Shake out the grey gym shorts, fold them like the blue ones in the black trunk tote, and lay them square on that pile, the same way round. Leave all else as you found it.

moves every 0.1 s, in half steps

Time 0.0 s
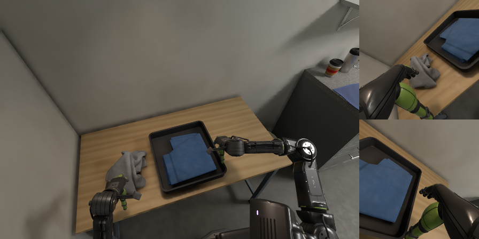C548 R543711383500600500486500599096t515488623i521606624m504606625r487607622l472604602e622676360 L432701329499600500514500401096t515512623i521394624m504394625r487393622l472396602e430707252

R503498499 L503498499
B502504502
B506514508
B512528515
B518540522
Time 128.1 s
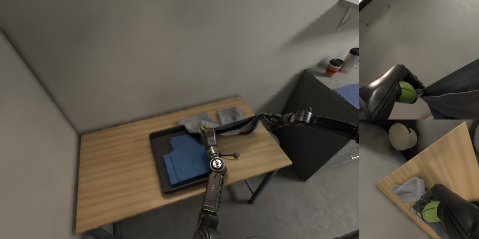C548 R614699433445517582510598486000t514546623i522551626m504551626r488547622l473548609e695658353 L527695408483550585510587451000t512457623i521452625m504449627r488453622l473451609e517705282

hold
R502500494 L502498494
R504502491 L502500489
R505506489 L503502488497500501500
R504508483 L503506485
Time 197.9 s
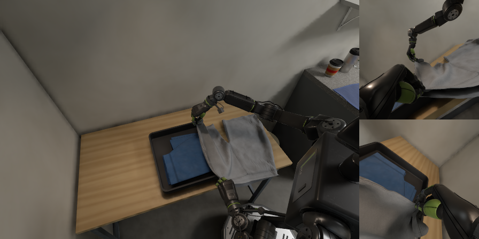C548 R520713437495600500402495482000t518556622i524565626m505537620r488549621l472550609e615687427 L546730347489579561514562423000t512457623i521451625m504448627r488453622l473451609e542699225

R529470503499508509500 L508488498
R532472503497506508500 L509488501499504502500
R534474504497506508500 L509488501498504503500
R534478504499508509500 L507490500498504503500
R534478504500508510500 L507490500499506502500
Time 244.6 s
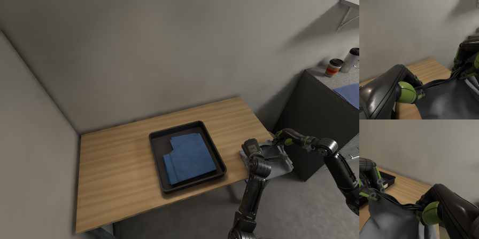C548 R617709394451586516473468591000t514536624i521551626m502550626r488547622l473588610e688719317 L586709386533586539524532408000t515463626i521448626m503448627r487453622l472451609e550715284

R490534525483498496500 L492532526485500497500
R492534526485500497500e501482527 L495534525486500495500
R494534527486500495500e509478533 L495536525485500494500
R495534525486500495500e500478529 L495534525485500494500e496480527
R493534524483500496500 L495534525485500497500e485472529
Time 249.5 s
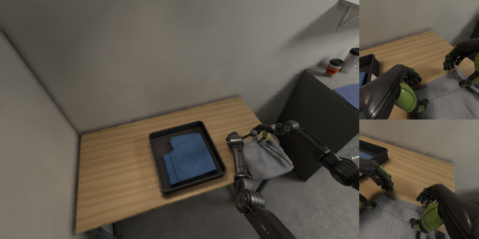C548 R608740423461590482471507596047t515516624i521578626m504578626r488578621l472580609e670694341 L578740414543590505526493404047t515484624i521422625m504422625r488422621l473420609e560691312

R499488502502500501500 L499490502502500501500
R499486502 L499486502
R499484502503500499500 L499482502502500501500
R498482499 L500480500
R501480496502500501500 L501478496504500501500
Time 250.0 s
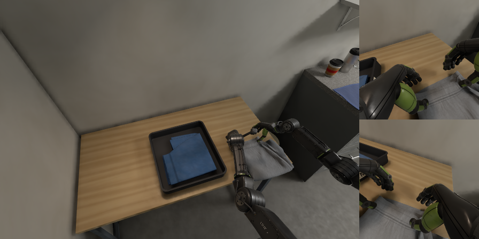C548 R608738425461591483471505596047t515516624i521578626m504578626r488578621l472580609e670693342 L578737416542591506526494404047t515484624i521422625m504422625r488422621l473420609e560690313

R502474497503502502500 L499476494504500501500
R502470494506502502500 L500472493504500501500
R502468494504500501500 L500468493504500501500
R503468492504500501500 L500468493503500502500
R502468494 L502470494503500502500
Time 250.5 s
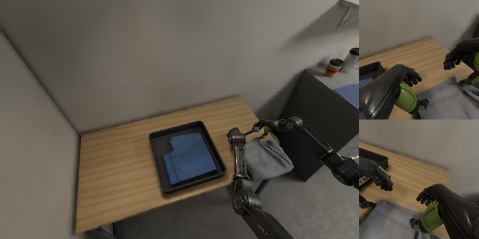C548 R608731424460591486472502596047t515516624i521578626m504578626r488578621l472580609e673695341 L578730415541591509526498403047t515484624i521422625m504422625r488422621l473420609e556692310

R502476494502500501500 L502474494
R501482496502500501500 L502484494503500499500
R501488496 L501488496
hold
hold
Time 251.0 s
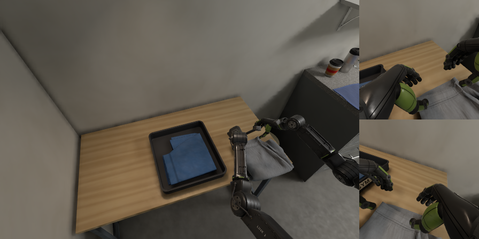C548 R608726423460591488472500596047t515516624i521578626m504578626r488578621l472580609e674695341 L578726415541591511526500403047t515484624i521422625m504422625r488422621l473420609e555692310

hold
R504492493t500488500i500511500m500511500r500511500l500511499 L503492492t500512500i500488500m500488500r500488500l500491500
R509488487503498499500t500479500i500521500m500521500r500518500l500518496 L504486483t500521500i500480500m500479500r500479500l500484497
R516480477r500517500l500516496 L505480472501500503500i500482500
R520472467504500498500r500511500e536512493 L508472464501500506500l500491496
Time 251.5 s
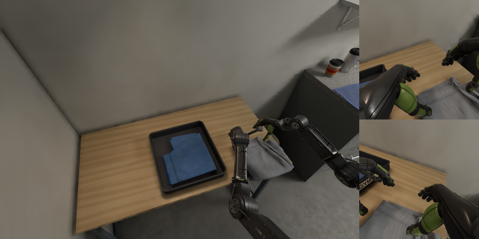C548 R610723420460591489471499596086t515497625i521598626m504597626r487596622l472598606e677697340 L579723411540591512526501404086t515504624i521403625m504403625r488402621l473407608e553694308

R524466461e543512493 L510468456501502506500t500503500
R528468456504500498500 L511468452502502504500e474514478
R530472453502500497500 L512472447502500504500e474514475
R528474451502498497500 L510474446501500506500
R528480451507498497500 L511482445501500506500
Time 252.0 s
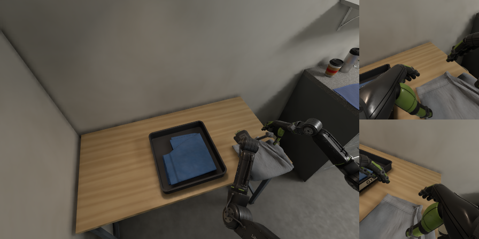C548 R618716408463592493471496596089t515495624i521599626m504599626r487599622l472599605e689702336 L582716398535593513526504403088t515505624i521402625m504401625r488401621l473405607e547699301

R529488450508500498500 L514488444504500505500
R529490447508500498500 L514490444507500504500
R527490446508500498500 L515490442508500506500
R527492446510500500500 L513492441508500506500
R527494446510500500500 L513492441508500506500
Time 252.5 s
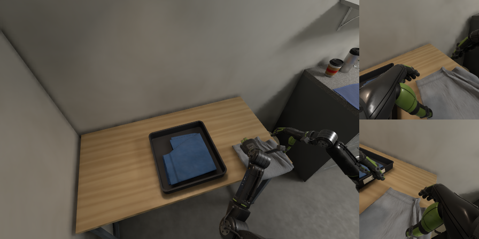C548 R626714394463593502471487595089t515495624i521599626m504599626r487599622l472599605e700709327 L586714383530593520526512404088t515505624i521402625m504401625r488401621l473405607e543705291

R528494444510500500500 L516494441507500507500
R528494444508500498500 L516494441507500507500
R525496449508502498500 L513496446507500504500
R519498455508500498500 L510498453505500503500
R514498466506500499500 L508498467503500502500
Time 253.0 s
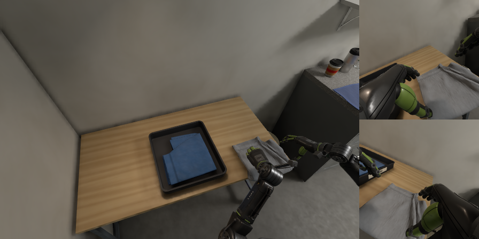C548 R632713381464593510472479594089t515495624i521599626m504599626r487599622l472599605e710713317 L590713369525593526525520405088t515505624i521402625m504401625r488401621l473405607e541711282

R509498480503500499500 L506498480503500502500
L502498489
hold
R499498497
hold
Rt500495499i500505499m500505499r500505500l500504498 Lt500505499i500495499m500495500r500495500l499493497
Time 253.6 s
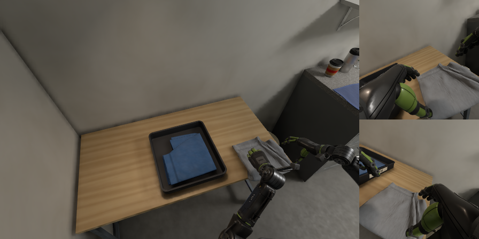C548 R633713380465593510472479594089t515495624i521599626m504599626r487599622l472599605e712714315 L590713368524593527525521406088t515505624i521402625m504401625r488401621l473405607e541711280

R501498496503500499500 L501500496
R502500494504502498500m500504500 L502502494503500499500i500496500l499494497
R502502489507504497500 L501504488507500500500
R503504485511504495500 L500506483510502500500e487508472
R505506479514504493500 L501510477516502498500e484512460
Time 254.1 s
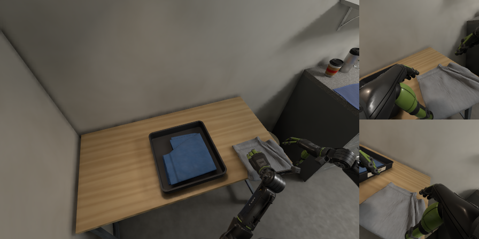C548 R634714378467593516473475593096t515490623i521604625m504604625r487604622l472603603e712715313 L590714366525592531524525406096t515510623i521396625m504396625r487396621l472399604e539713277

R507508476517506492500 L502514472518502498500
R508512474520508492500 L501518470521504497500
R508516474523510491500 L500520471523504499500
R506518473523510491500 L502522472523502499500
R508520474521508490500 L501524474523502499500
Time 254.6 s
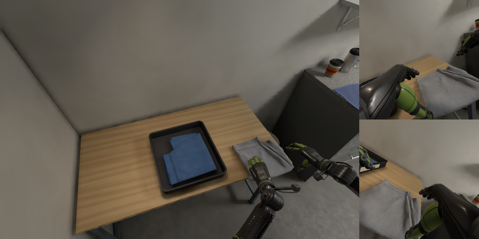C548 R636718373476590536477459588096t515490623i521604625m504604625r487604622l472603603e714720302 L591719359527584547522543412096t515510623i521397625m504396625r487396621l472399604e537717260

R507522476521508490500 L501524474524504497500
R506522477524508490500 L500526476524504497500
R507524478524510490500 L500526478523502499500
R509526480523510491500 L499526480523502499500
R507526483521508490500e499506451 L498528482523504499500
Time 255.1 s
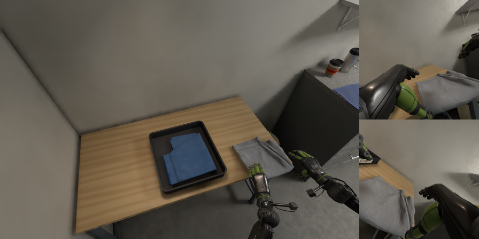C548 R639725368487582556480443580096t515490623i521604625m504604625r487604622l472603603e714724287 L592726354530571563520560423096t515510623i521397625m504396625r487396621l472399604e541721241

R506526485522508489500e499504456 L498528484523502499500
R506528485524508492500e498504453 L498528484523500501500
R507530486524506497500e499504451 L498530484524500504500
R509532487525504502500e504500455 L497532486523500506500
R509534487525502505500e505496460 L499534487522500507500
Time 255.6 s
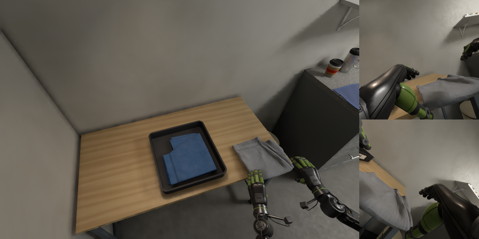C548 R641732364494568573482428567096t515490623i521604625m504604625r487604622l472603603e714724274 L591734350531557576517576437096t515510623i521397625m504396625r488396621l472399604e563726225

R509538487525500505500 L499538487522500507500
R507540490524500507500 L499538487522498507500
R507542493524500507500 L498538492522498507500e590498513
R506544495524500507500 L501538496523500506500e548502523
R500542500523498506500 L498534503519500504500e519506530
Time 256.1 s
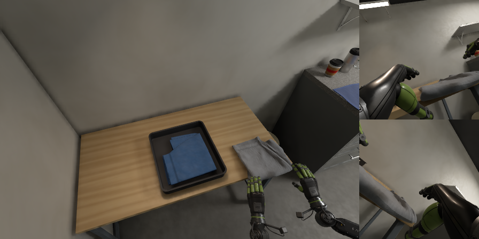C548 R643743362491549586487413548096t515490623i521604625m504604625r487604622l472603603e715724271 L591744347527542587511588454096t515510623i521397625m504396625r488396621l472399604e592726224

R498536506520498506500 L499532509517500504500e503506531
R497530515514500505500 L500526517512500503500e489508534
R495524521511500502500 L501522523508500503500e483510532
R495516518506500502500 L499514519504500501500e483508525
R497510512 L499508512e487504515
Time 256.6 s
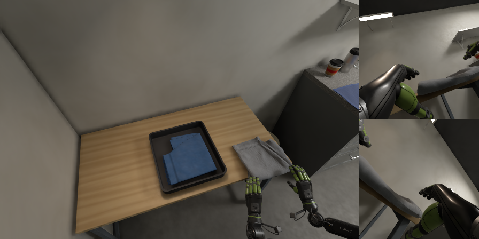C548 R642751366488537592490407536096t515490623i521604625m504604625r487604622l472603603e711726278 L591751352526533591509593463096t515510623i521397625m504396625r488396621l472399604e590728233

R498504506 L499504504502500501500e493502507
R499500502500500500500 Le498502503
R500498500
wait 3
L500500500
R499500502 L499500502
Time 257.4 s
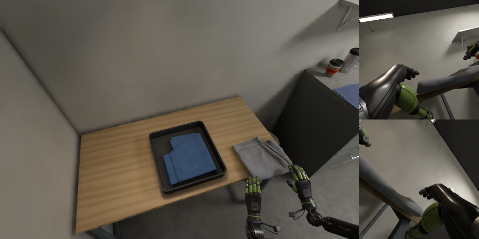C548 R642751367488537592490407536096t515490623i521604625m504604625r487604622l472603603e710726278 L591751352526533591509593464096t515510623i521397625m504396625r488396621l472399604e589729234

hold
hold
hold
R498498503t500508501i500495501m500495500r500496500l500497502 L501498503t500493501i500504500m500505500r500506500l500504502
R497498508 L502498508
R497496512i500495500m500495500r500496500l500497502 L504498515i500505500m500505500r500506500e486504510
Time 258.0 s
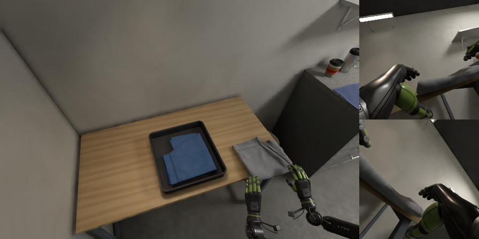C548 R642751367488537592490407536089t515496624i521599626m504600625r487601622l472601604e710726279 L591751353526533591509593464089t515504624i521401625m504400625r488401621l472403606e589729235

R496496517i500497500m500496500r500496500l500497501 L504496519t500496500i500501500m500501500
R495496521t500507501m500498500l500497501 L503496521500502500500t500487501i500506501m500504500
R495496521t500499500m500498500 L504494522t500495501i500503501m500502500e488502518
R495496518r500499500 L504496522t500503500i500501500e486502517
R495494518 L503496521e489502517
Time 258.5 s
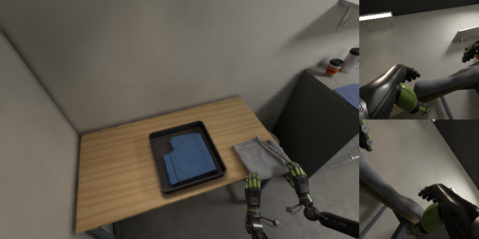C548 R641751373488537592490407536082t515499625i521597626m504596625r487597622l473594607e708726282 L592751359526533591508593464077t515497625i521405626m504404625r488403621l473404607e585730239

R495496518t500499500 L503496521e490502518
R495496518 L504494519e490502518
R497496515 L502496516e491500513
R499496509 L500498510498500499500e492500509
hold
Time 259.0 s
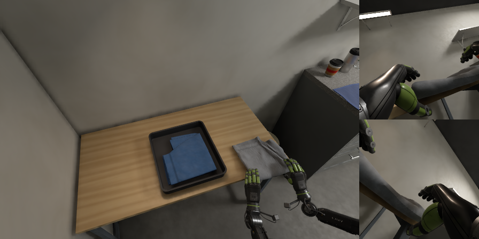C548 R640750377488537592490407536083t515498625i521596626m504596625r488597622l473594607e706726285 L593750364526533591509593463083t515502625i521404626m504404625r488403621l473404607e583730243

L500498500
R498498499
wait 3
Rt500503500i500497500m500495500r500495500l500494502 Lt500497500i500504500m500505500r500506500l500505502
hold
Rt500503500i500497500m500495500r500495500l500494501 Lt500497500i500504500m500505500r500506500l500505502
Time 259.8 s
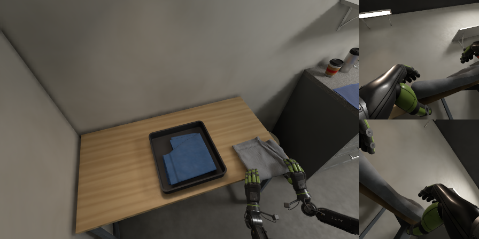C548 R640750377488537592490407536078t515500625i520594626m504592625r488593622l473587610e706726285 L593750364526533590509593463077t515500625i521407626m504407625r488408621l473408608e583730243

Rt500503500i501497500m500495500r500495500l499499499 Lt500497500i500504500m500505500r500506500l500505501
Rt500503500m500495500r500495500l499501499 Lt500497500i500504500m500505500r500506500l500504500
Rt500503500i500497500m500495500r500495500l499503498 Li500504500m500505500r500505500l500504500
Rt500503500i500497500m500495500r500495500l499503498 Lt500497500i500504500m500505500r500505500l500504500
Rt500503500m500495500r500495500l499503498 Li500504500m500505500r500505500l500505500
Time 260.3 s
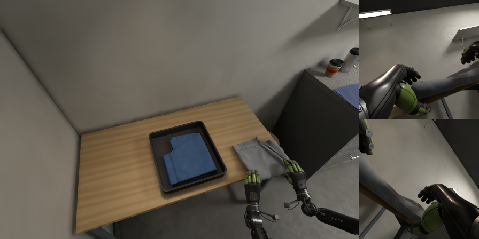C548 R640750377488537592490407536068t515504625i521590626m504585625r488586622l473582611e706726285 L593750364526533590509593463067t515496625i521413626m504415625r488416621l473415609e583730243

Rt500503500i500497500m500495500r500495500l499508498 Lt500497500i500504500m500505500r500505500
Rt500503500i500497500m500495500r500495500 Lt500497500i500504500m500505500r500505500l500504500
Rt500503500m500495500r500495500 Lt500497500i500504500m500505500r500505500l500504500
Rt500503500i500497500m500495500r500495500 Lt500497500i500505500m500505500r500505500l500504500
Rt500503500i500497500m500495500r500495500 Lt500496500i500505500m500505500r500505500l500504500
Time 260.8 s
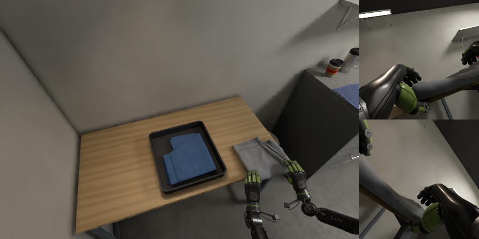C548 R640750377488537592490407536058t515509625i521586626m504577625r488578622l472590609e706726285 L593750364526533590509593463056t515492625i521419626m504422625r488424621l473423609e583730243

Rt500503500i500497500m500495500r500495500 Li500505500m500505500r500505500l500504500
Rt500504500i500496500m500495500r500495500 Lt500496500i500505500m500505500r500505500l500504500
Rm500495500r500495500 Lt500495500i500506500m500505500r500505500l500504500
Rt500504500i500496500m500495500r500495500 Lt500495500i500506500m500505500r500504500l500505500
Rt500504500i500495500m500495500r500495500 Lt500494500i500506500m500506500r500504500l500505500
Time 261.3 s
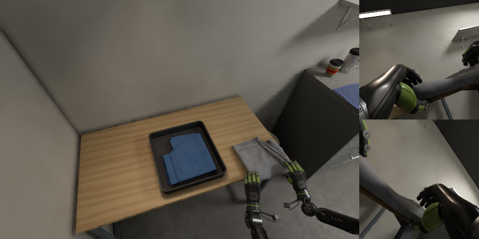C548 R640750377488537592490407536048t515513625i521581626m504570625r488571622l472590609e706726285 L593750364526533591509593463043t515486625i521427626m504428626r488431621l473428609e583730243

Rt500504500i500495500m500495500r500495500 Lt500494500i500506500m500506500r500504500l500505500
Rt500505500i500494500m500495500r500495500 Lt500493500i500506500m500506500r500504500l500505500
Rt500505500i500493500m500495500r500495500 Lt500493500i500506500m500506500r500505500l500505500
Rt500505500i500493500m500494500r500495500 Lt500493499i500506499m500506499r500505500l500505500
Rt500505500i500493500m500494500r500495500 Lt500493499i500507499m500507499r500505500l500505500
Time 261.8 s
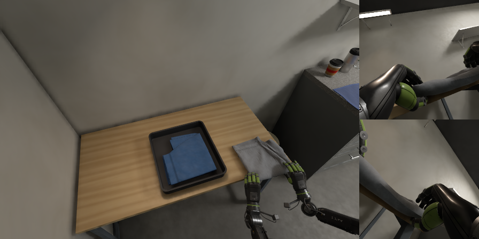C548 R640750377488537592490407536032t515520625i521571626m504562626r488562622l472590609e706726285 L593750364526533590509593463025t516477625i521437626m504437626r488438621l472437609e583730243

Rt500506500i500493500m500494500r500495500 Lt499493500i500506500m500507500r500505500l500505500
Rt500506500i500493500m500494500r500494500 Lm500506500r500505500l500505500
Rt500506499i500493499m500494499r500494500 Lt499494500i500505500m500507499r500505500l500505500
Rt500507499i500493499m500494499r500494500 Lt500492499i500507499m500508498r500505500l500506500
R500498500i500494500m500494500r500494500 L500498500t500491499i500508499m500508499r500505500l500506500
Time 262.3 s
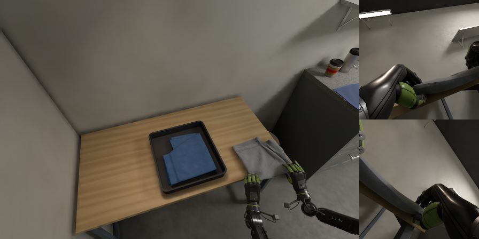C548 R640750377488537592490407536014t516528624i521560625m504553625r488554622l472590609e706726285 L593750364526533591509593463014t515472625i521443626m503444626r488445622l472445609e583730243

Rm500495500r500494500 Lt500496499i500507499m501507499r500505500l500506500
Rt499504500i500495500m500494499r500495499 Li500507499m501503499r500506500
Rt499505500i500494500 Li500508498r500506500
Ri500494500 Lt500493499i500505499m500504498
Rt500502500i500493499 Lt501476493i499510495m500508496
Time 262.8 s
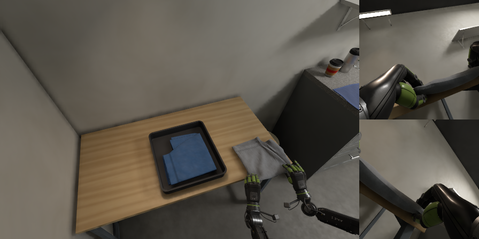C548 R640750377488537592490407536008t515529625i521554627m503550627r488548622l472590609e706726285 L593750364526533591509593463011t515473625i522448626m504446626r487451623l472451609e583730243

Rt501511497i499493497m501495497r500499500 Lt504460484i498519491m501513494
Rt503529489i498485493m501490495l500499500 Lt506451473i497525486m502516491
Rt505544479i498478489m502486493l500498501 Lt506455475m501515492
R500498500t506546475i498475487m502484491l500498501 Li498526487
Rm503484491l500497501 L499498497500500500500t506456475i497527486m502516492
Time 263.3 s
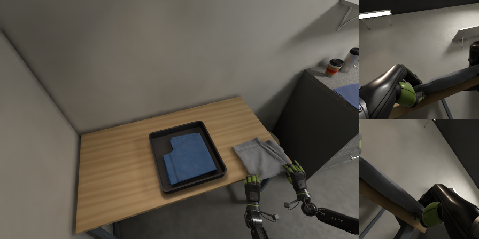C548 R640749377488537592490407536003t515533624i520552626m502550627r487548622l472589609e706726285 L593750364526533591509593464003t515466624i521447626m506447626r487451623l472451609e583730243

R501498498i498473486l501499500 Lt506456475
Rt506544475 L500498500m499517491
L500498500t506455475i496528486
R500498500 L500496500m502517491
R500496500t506544475 L500496500502500501500t506455474i496529485m502518491
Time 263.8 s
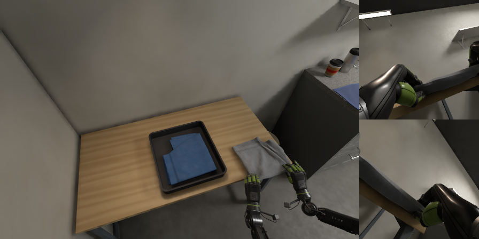C548 R640749377488537592490407536003t516534624i521552626m504551627r487549622l472585610e707726285 L593749364526533591509593464003t515466624i522448626m503448627r487452623l472451609e583730243

Lt506454474
L498496499
R500498500i497471485 Lm502518490
hold
L500498500
Ri497471485
hold
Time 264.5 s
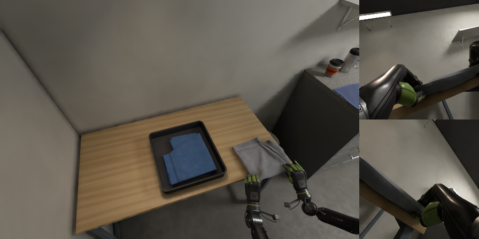C548 R640749377488537592490407536002t517535624i521553626m504551627r487548622l472585610e707726285 L593749364526532591508593464003t515466625i522448626m503448627r487452623l472451609e583730243

hold
hold
hold
hold
Rt505544475
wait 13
R498496499 L498496499498500499500
R498492499499500502500 L500494500
R500488500497500501500 L499490502497500498500
R500484500 L499484502
R499478502496500499500 L499478502496500499500
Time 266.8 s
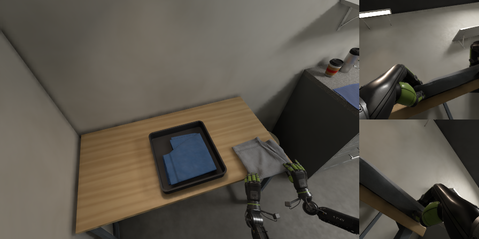C548 R640747378488538592490408537002t517535624i521553626m504551627r487548622l472586610e707726284 L593747365526534590509592463003t515466625i522448626m503448627r487452623l472451609e582730242

R499474504494500498500 L498474503494500498500
R499466504494500498500 L497468505492500497500
R498462506492500497500 L497464505492500497500
R497458508489500498500 L498458506492502497500
R499454509489500498500 L496454509489502498500
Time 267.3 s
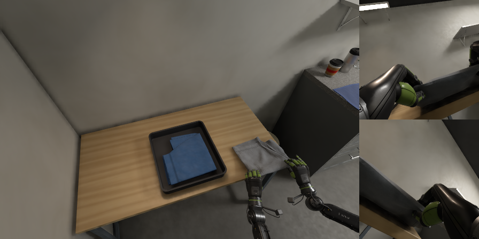C548 R639740379489544589488411543002t517535624i521553626m504550627r487548622l472586610e709726282 L593740366527539588511590457003t515466625i522448626m503448627r487452623l472451609e578730240

R498450511489500498500 L497448512489500498500
R497448512489502498500 L494448513488500497500
R495446514488502497500 L495448514488500497500i496529485
R496446517488500497500 L494446515488500497500
R495448518488498497500 L496446517489502495500
